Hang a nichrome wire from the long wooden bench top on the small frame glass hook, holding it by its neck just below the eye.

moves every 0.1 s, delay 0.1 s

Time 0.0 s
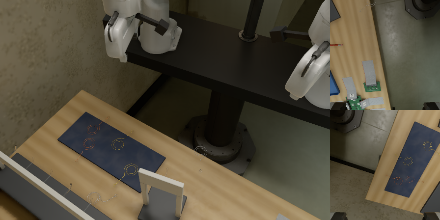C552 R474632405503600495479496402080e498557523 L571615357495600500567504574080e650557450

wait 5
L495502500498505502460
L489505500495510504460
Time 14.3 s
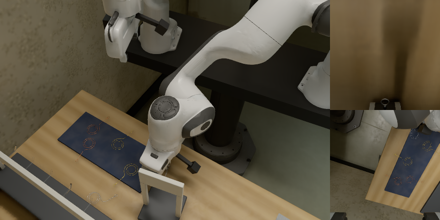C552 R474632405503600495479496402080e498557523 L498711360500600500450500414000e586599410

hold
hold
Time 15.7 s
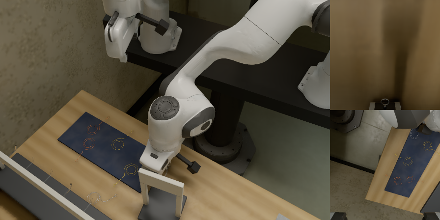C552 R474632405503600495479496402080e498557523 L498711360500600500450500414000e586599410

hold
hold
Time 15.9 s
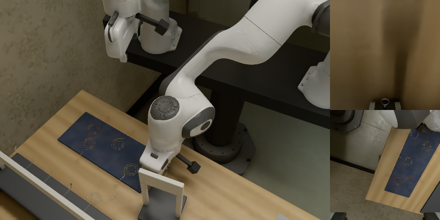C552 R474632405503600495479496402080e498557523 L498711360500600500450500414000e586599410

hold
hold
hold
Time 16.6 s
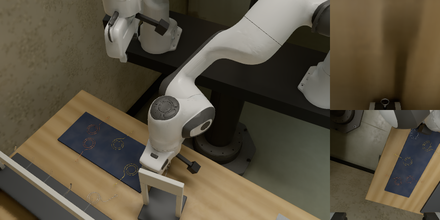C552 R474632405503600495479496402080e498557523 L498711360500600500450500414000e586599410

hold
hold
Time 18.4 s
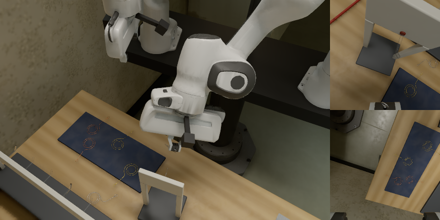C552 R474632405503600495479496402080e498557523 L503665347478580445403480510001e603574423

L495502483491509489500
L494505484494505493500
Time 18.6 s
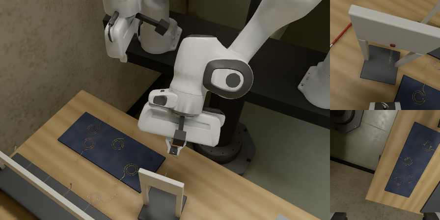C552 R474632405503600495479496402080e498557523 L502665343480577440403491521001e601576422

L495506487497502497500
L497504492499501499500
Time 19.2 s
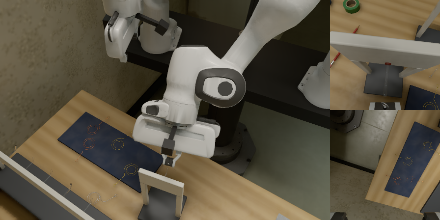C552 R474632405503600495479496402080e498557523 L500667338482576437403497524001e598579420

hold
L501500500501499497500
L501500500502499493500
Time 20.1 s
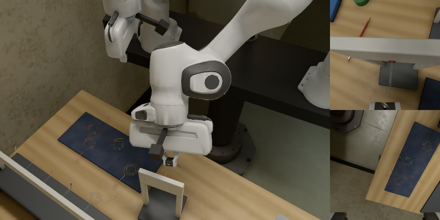C552 R474632405503600495479496402080e498557523 L501667337505583444406523525001e595583418

L500501500502500494500
L500500500501500496500
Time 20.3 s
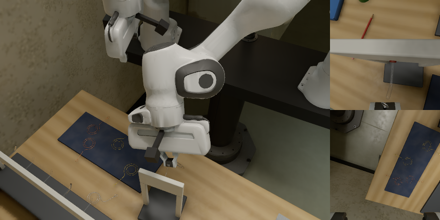C552 R474632405503600495479496402080e498557523 L501667337510584446408528526001e594584418

hold
hold
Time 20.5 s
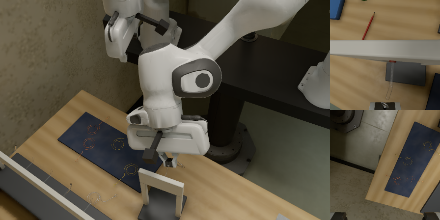C552 R474632405503600495479496402080e498557523 L501667337513584447409531526001e594584417

hold
L500502498
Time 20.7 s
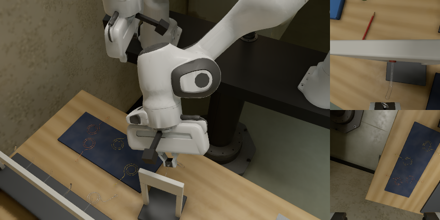C552 R474632405503600495479496402080e498557523 L501667337513584447408531526001e594584417

L499504497
L499505496
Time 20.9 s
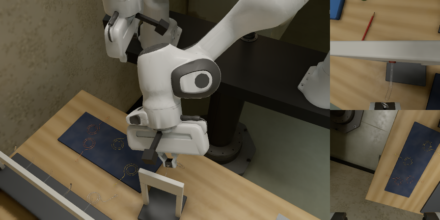C552 R474632405503600495479496402080e498557523 L501668337513584447408531526001e593585417

L499505497498501500500
L499505497495503500500
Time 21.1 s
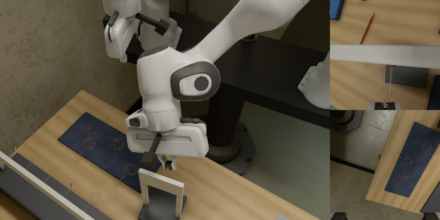C552 R474632405503600495479496402080e498557523 L501669336512583446409531526001e593586417

L499505497493504500500
L500504498493504500500
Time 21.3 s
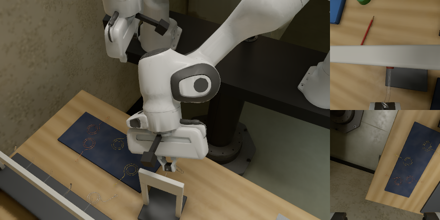C552 R474632405503600495479496402080e498557523 L500670335511580441409532527001e592586418

L500503498494504500500
L499502498494503500500
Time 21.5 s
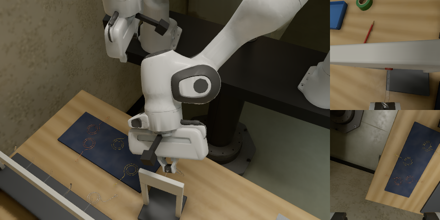C552 R474632405503600495479496402080e498557523 L500671335509577437410534529001e592586418

L500502498493503500500
L500502498491501501500
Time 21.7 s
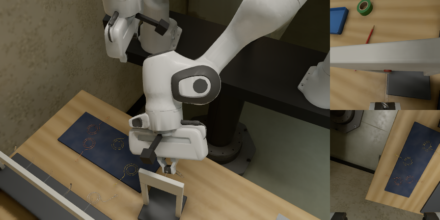C552 R474632405503600495479496402080e498557523 L500672334508574433411535529001e592586419

L499501497490499502500
L499502498489498501500
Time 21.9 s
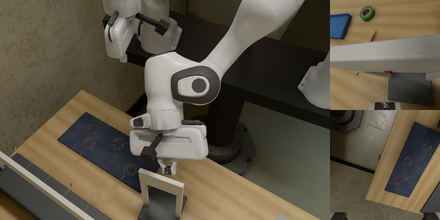C552 R474632405503600495479496402080e498557523 L500672334507568427410536525001e591586421

L500502498489498501500
L499501498488499502500
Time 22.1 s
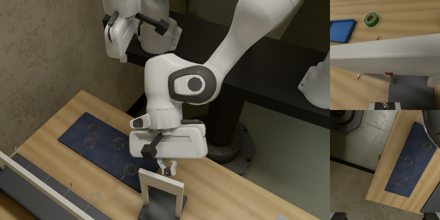C552 R474632405503600495479496402080e498557523 L500672333508562422409537521001e589588423

L499501497488499502500
L499501498489499502500
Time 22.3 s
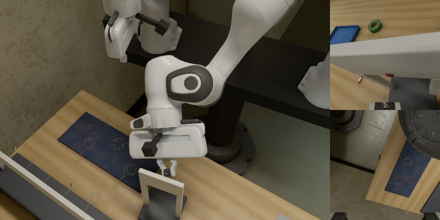C552 R474632405503600495479496402080e498557523 L500672333507555417409537516001e587589425

L499501498490499502500e491508511
L500500498493499501500
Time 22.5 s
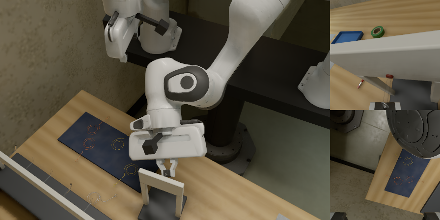C552 R474632405503600495479496402080e498557523 L499672332507548413408537513001e585590427

hold
hold
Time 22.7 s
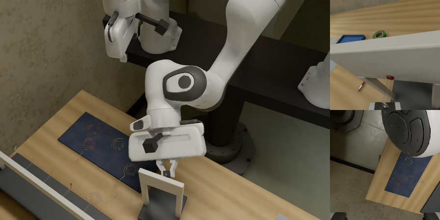C552 R474632405503600495479496402080e498557523 L500672332508546412408537511001e585591428

hold
hold
hold
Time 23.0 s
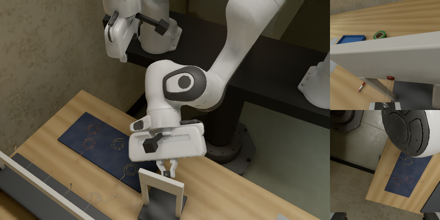C552 R474632405503600495479496402080e498557523 L500672332508546412408537511001e585591428

hold
hold
L500500500500500500513
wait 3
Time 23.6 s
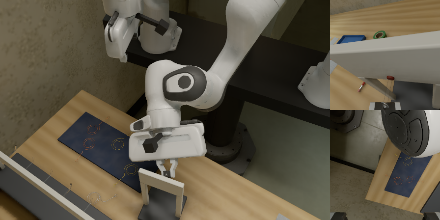C552 R474632405503600495479496402080e498557523 L500672332508546412408537511007e585591428

hold
hold
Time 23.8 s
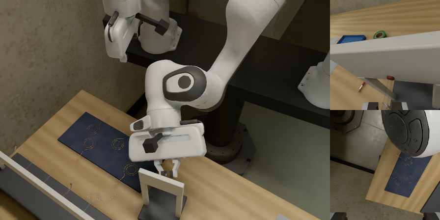C552 R474632405503600495479496402080e498557523 L500672332508546412408537511014e585591428

hold
hold
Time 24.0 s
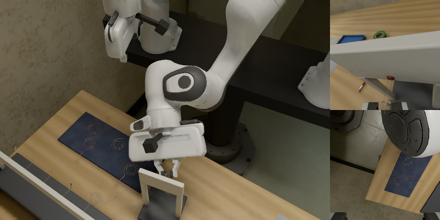C552 R474632405503600495479496402080e498557523 L500672332508546412408537511014e585591428

hold
hold
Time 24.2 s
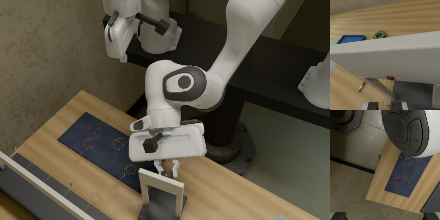C552 R474632405503600495479496402080e498557523 L500672332508546412408537511014e585591428

hold
hold
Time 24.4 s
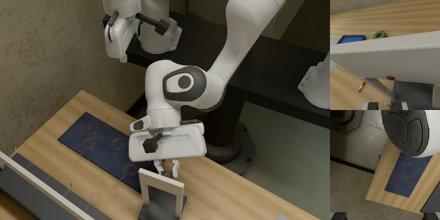C552 R474632405503600495479496402080e498557523 L500672332508546412408537511014e585591428

hold
hold
L500499504500500500526
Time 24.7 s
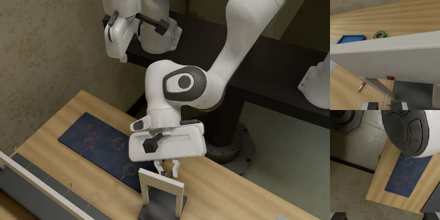C552 R474632405503600495479496402080e498557523 L500672332508546412408537511014e585591428

L500497509500500501500
L499495514502502504500
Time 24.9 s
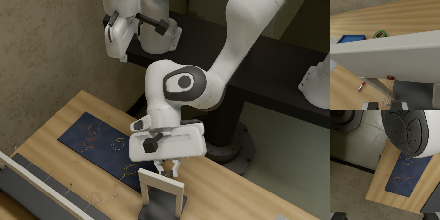C552 R474632405503600495479496402080e498557523 L500672333508546412408537511014e585590429

L500494516503505508500
L506494519505506511500
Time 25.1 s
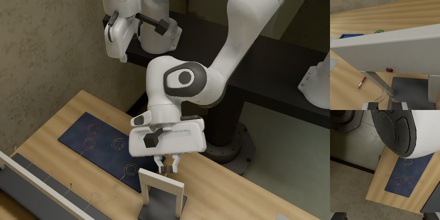C552 R474632405503600495479496402080e498557523 L499671336503548412407533514014e588587430

L512496523507507512500
L521496520508507512500
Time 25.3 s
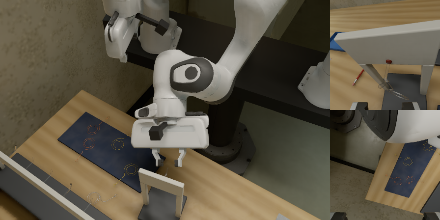C552 R474632405503600495479496402080e498557523 L501670341494551414405523520040e593581431

L527496516508506511500
L525495512508505508500
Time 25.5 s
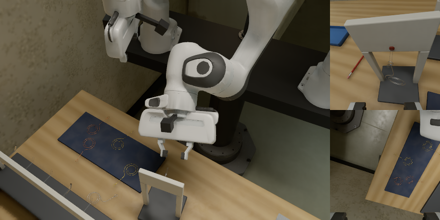C552 R474632405503600495479496402080e498557523 L506669346484555418404513527040e599575431

L520496509507504505500
L512498503504502503500
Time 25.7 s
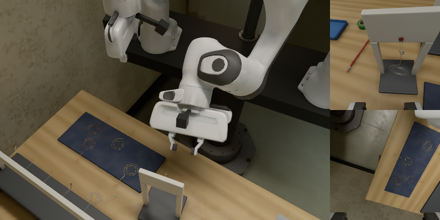C552 R474632405503600495479496402080e498557523 L511668349478558422405506531040e604571431

R500500500 L505500499
L500501499
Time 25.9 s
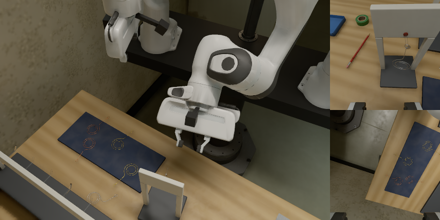C552 R474632405503600495479496402080e498557523 L513667349475559423405503532040e605571431

hold
hold
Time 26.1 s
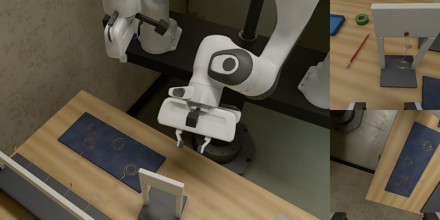C552 R474632405503600495479496402080e498557523 L513668349476559423405503532040e605571431

hold
hold
